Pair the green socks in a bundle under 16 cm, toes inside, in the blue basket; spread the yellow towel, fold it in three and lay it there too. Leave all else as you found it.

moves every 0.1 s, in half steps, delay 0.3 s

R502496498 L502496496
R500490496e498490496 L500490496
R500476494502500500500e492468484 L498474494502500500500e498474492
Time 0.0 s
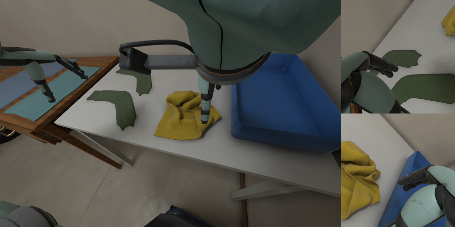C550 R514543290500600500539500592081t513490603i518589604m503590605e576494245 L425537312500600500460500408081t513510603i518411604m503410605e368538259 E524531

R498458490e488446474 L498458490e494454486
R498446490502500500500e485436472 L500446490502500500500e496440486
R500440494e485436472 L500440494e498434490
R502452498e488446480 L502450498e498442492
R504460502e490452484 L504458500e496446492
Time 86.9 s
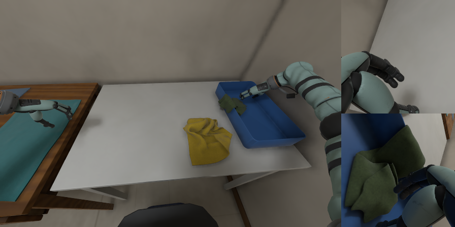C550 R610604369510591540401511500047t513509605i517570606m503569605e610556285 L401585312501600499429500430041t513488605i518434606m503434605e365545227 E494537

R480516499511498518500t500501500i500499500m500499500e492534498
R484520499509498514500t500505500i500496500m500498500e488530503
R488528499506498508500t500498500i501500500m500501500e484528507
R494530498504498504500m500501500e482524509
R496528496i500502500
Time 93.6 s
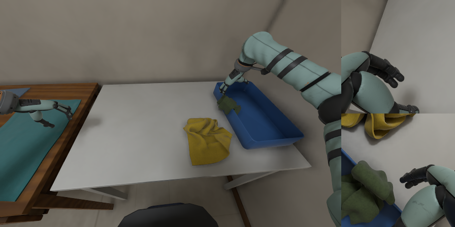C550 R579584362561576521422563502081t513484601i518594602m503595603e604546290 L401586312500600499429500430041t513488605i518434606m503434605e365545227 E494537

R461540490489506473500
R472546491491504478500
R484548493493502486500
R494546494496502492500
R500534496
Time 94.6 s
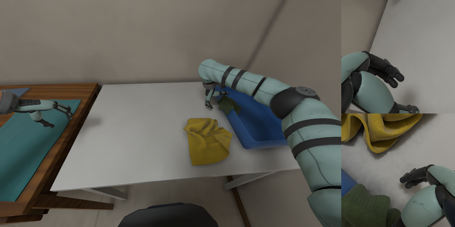C550 R567602359586550508450587496081t513484601i518594602m503595603e584552301 L401585312501600499429500430041t513488605i518434606m503434605e366545227 E494537

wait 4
R512504497
R524512499
R534518500
R538520500
R540514498
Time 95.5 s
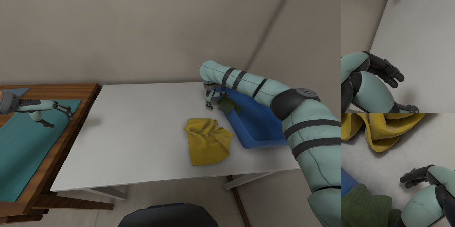C550 R568604359586550508450586496081t513484601i518594602m503595603e585553301 L401586312501600499429500430041t513488605i518434606m503434605e366545227 E494537

R540504498
R540498498
R536492498
R522480499
R510468498
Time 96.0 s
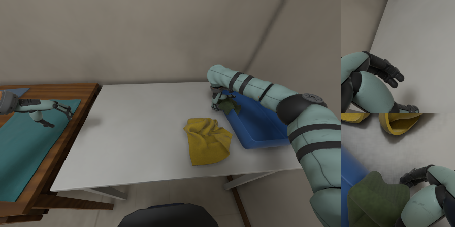C550 R580607360586550508450586496081t513484601i518594602m503595603e590556298 L401585312501600499429500430041t513488605i518434606m503434605e366545227 E494537

R498462498
R492460498t500504502i500497502m500497502
R488470497t500506503i500495503m500495503
R486480497i500493503m500494503
R488488497t500506502i500493502m500494501
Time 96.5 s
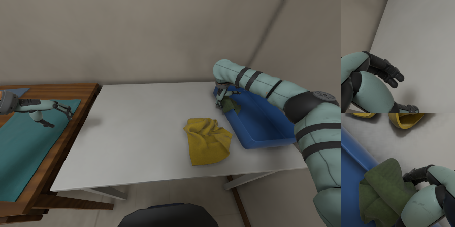C550 R581600360586550508450586496081t513485601i518594602m503595603e592552298 L401585312501600499429500430041t513488605i518434606m503434605e365545227 E494537

R490492496m500494500
R490494496i500496501
R492494496i500494500m500495500
R494494496t499502500i500494500m500495500
R494494498t500506500m500495500
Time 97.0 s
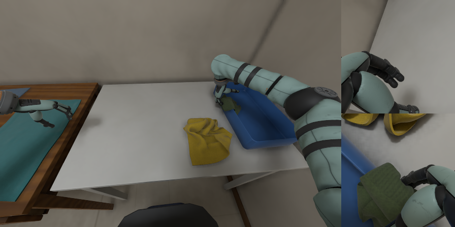C550 R578597360586550508450586496081t513492604i518585605m503586605e591550299 L401586312501600499429500430041t513488605i518434606m503434605e366545227 E494537

R494494498t500506500i500495500m500495500
R496494496t500505500i500494500m500495500
R496494496t500505500m500495500
R496494498t500506500i500495500m500495500
R496494498t500506500i500495500m500495500
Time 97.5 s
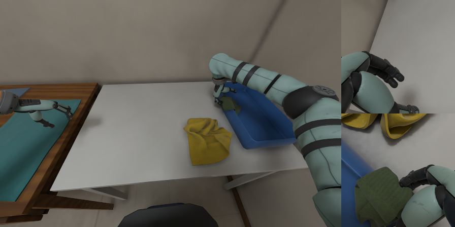C550 R576596359586550508450586496066t513499604i518576605m503578605e590549299 L401586312501600499429500430041t513488605i518434606m503434605e366545227 E494537

R496494496t500506500i500495500m500495500
R496496496t500505500i500495500m500495500
Rt500505500i500495500m500495500
R500498498t500505500i500495500m500495500
R498498498t500505500i500495500m500495500
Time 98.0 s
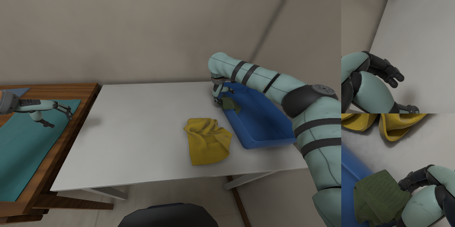C550 R575596359586550508450586496052t513506604i518569605m504572605e589549299 L401586312501600499429500430041t513488605i518434606m503434605e366545227 E494537

R498500496t500505500i500495500m500495500
R498500496t500504500i500495500m500495500
Rt500504500i500495500m500495500
R498498498t500504500i500495500m500495500
Rt500504500i500495500m500495500
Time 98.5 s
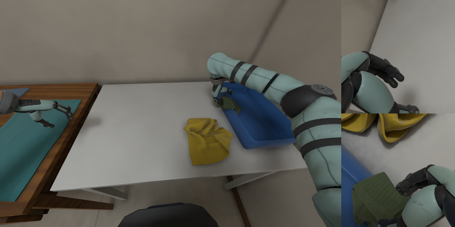C550 R574596359586550508450586496036t513513604i518561605m504564605e588549300 L401586312501600499429500430041t513488605i518434606m503434605e366545227 E494537

R498500498t500504500i500495500m500495500
Rt500504500i500495500m500495500
R498500496t500504500i500495500m500495500
Rt500504500i500495500m500495500
R498498498t500505500i500495500m500495500
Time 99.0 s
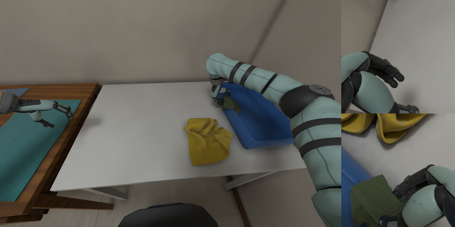C550 R573597359586550508450586496025t513518604i518554605m504557605e588549300 L401586312501600499429500430041t513488605i518434606m503434605e366545227 E494537

R498498498t500505500i500495500m500495500
R498500496t500505500i500494500m500495500
Rt500505500i500494500m500495500
R500498498t499505500i500494499m500495500
R498500498t499505500i500494498m500495500
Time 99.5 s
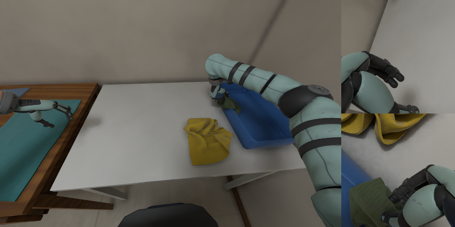C550 R572597359586550508450586496011t513525604i518547606m504549605e587550300 L401586312501600499429500430041t513488605i518434606m503434605e366545227 E494537

Rt500505500i500495498m500495500
Rt500506500m500495500
Rt500507499m500495499
Rt500506499i499498499m500498499
R500498498t501511497i499495499m500496498
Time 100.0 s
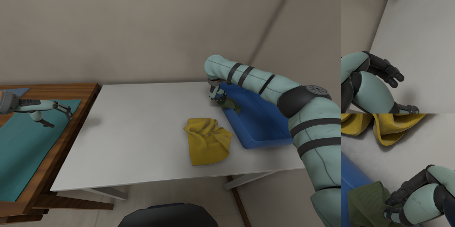C550 R571598359586550508450586496000t512529605i518541605m504542606e587550300 L401586312501600499429500430041t513488605i518434606m503434605e366545227 E494537

Rt502518493i498490496m500494496
Rt503523490i498486494m501492495
R502496496m501493496
Rt503522491
hold
hold
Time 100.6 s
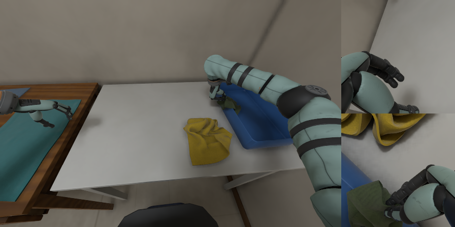C550 R571598359586550508450586496000t512531605i517542605m503540605e587550300 L401586312501600499429500430041t513488605i518434606m503434605e366545227 E494537

hold
R508492500502498504500
R514484499504498510500
R524476499509496518500
R536470500511496525500
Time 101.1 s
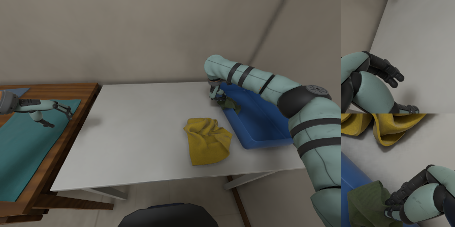C550 R571597359586551508449586496000t512531605i518542605m503540605e587550300 L401586312501600499429500430041t513488605i518434606m503434605e366545227 E494537

R544472504514494531500
R548478506516494533500
R552486508516494533500
R557494509516492533500
R557504509516492535500
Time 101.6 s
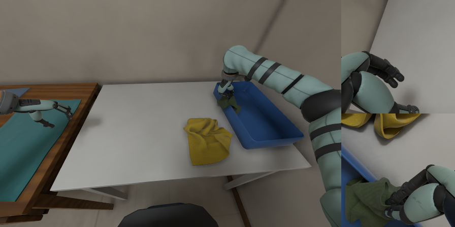C550 R579592361572567517431573501000t512532605i518542605m503540605e598548294 L401585312501600500429500430041t513488605i518434606m503434605e365545227 E494537

R557512509516494535500
R557522511518494533500
R557528511518492533500
R555534511516494531500
R549538512515494529500
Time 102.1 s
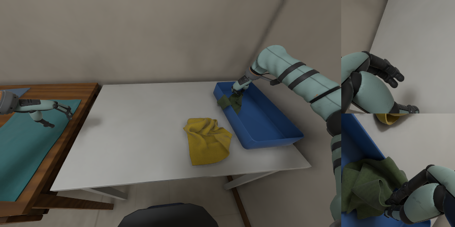C550 R593594365544584531411546504000t512532605i518542606m503540605e611552284 L401585312501600500429500430041t513488605i518434606m503434605e365545227 E494537

R541542510513494525500
R532540506511496521500
R524534505509496516500t502512495i499494497m500501499
R520524503506498510500t501496499i499510501m500514501
R514512499t500484500i500519501m500521501
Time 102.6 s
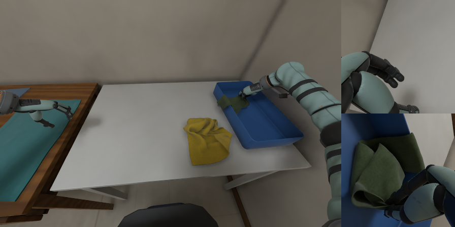C550 R606606370515588544401516502000t512532605i518542606m503540605e612563281 L401585312501600499429500430041t513488605i518434606m503434605e365545227 E494537

R510502498502500502500t500481500i499521499m500518500
R510496498m500513499
R510492498t500493500i500507499
R512486497t500498500i500502500m500503500
R516478495500500498500
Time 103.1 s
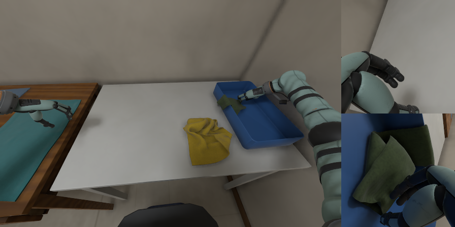C550 R610610371510588547401510501032t512516605i518562605m503560605e610565283 L401585312500600499429500430041t513488605i518434606m503434605e365545227 E494537

R510462492498500494500t500501500i500499500
R497446488493502488500t500498500i500502500m500502500
R477430485491504480500t500493500i500507500m500508500e523458485
R459422484489506475500t500487500i500513500m500513500e519452487
R445428485487506471500t500483500i500516500m500517500
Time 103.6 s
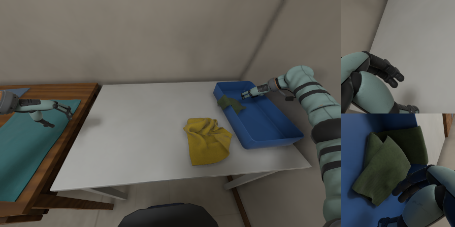C550 R613602370514588545401515502037t513515605i518564605m503564605e611561283 L401585312500600499429500430041t513488605i518434606m503434605e365545227 E494537

R435438487484506469500t500482499i500517500m500518500
R429458489482506467500t500482496i500517496m500518497
R428474491482508467500t500487496i500513496m500513497
R426480494484508469500
R426484494484506467500t500496498
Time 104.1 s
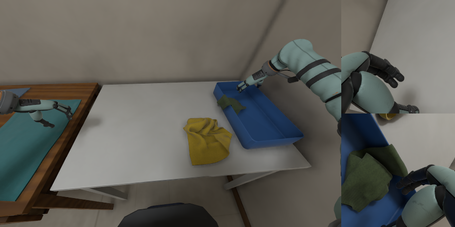C550 R601586366539585535409540504077t512495604i518584605m503584605e614551281 L401585312500600499429500430041t513488605i518434606m503434605e365545227 E494537

R428492493484506467500
R428502493484508467500
R430518495484508467500
R436532497484508469500
R446546497487506473500
